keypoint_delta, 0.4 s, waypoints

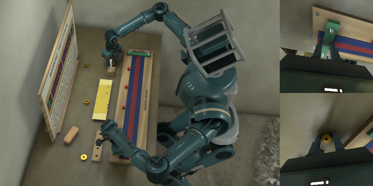R -91 1447 1372, 0 100 0, 76 0 65, 39. L 7 1422 777, 37 93 -4, 8 1 100, 25. Base. Camera 2262, 4 78 62, 100 -5 0

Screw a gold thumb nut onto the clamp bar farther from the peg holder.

R500500500529500525471500475 L500499500498500476502501525 B500500500
